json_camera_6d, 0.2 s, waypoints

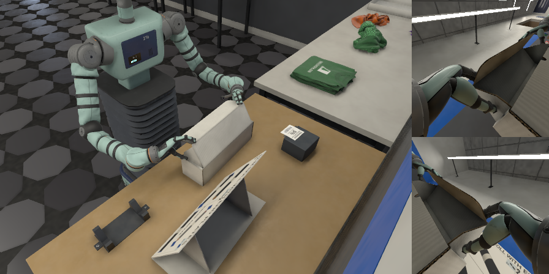R -64 46 1027, 93 27 27, 37 -81 -45, 73, tips 13 -3 104, 17 83 105, 4 82 105. L 151 -134 1213, 17 90 -39, 16 36 92, 69, tips 12 -3 106, 18 -85 105, 3 -84 105. Base. Camera 1705, -1 -72 -69
{"right": {"position": [-0.064, 0.046, 1.027], "rotation": [-0.096, -0.517, 0.851, 0.366, -0.813, -0.453], "gripper": 0.073, "thumb": [0.013, -0.003, 0.104], "index": [0.017, 0.083, 0.105], "middle": [0.004, 0.082, 0.105]}, "left": {"position": [0.151, -0.134, 1.213], "rotation": [-0.972, 0.220, 0.082, 0.160, 0.365, 0.917], "gripper": 0.069, "thumb": [0.012, -0.003, 0.106], "index": [0.018, -0.085, 0.105], "middle": [0.003, -0.084, 0.105]}, "base": [0.000, 0.000, 0.000]}

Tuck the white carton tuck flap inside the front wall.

{"right": {"position": [-0.063, 0.049, 1.027], "rotation": [-0.095, -0.518, 0.850, 0.371, -0.811, -0.452], "gripper": 0.059, "thumb": [0.013, -0.003, 0.104], "index": [0.018, 0.078, 0.105], "middle": [0.004, 0.079, 0.105]}, "left": {"position": [0.157, -0.148, 1.206], "rotation": [-0.973, 0.226, 0.051, 0.134, 0.368, 0.920], "gripper": 0.069, "thumb": [0.012, 0.001, 0.105], "index": [0.018, -0.082, 0.106], "middle": [0.004, -0.084, 0.105]}, "base": [0.000, 0.000, 0.000]}
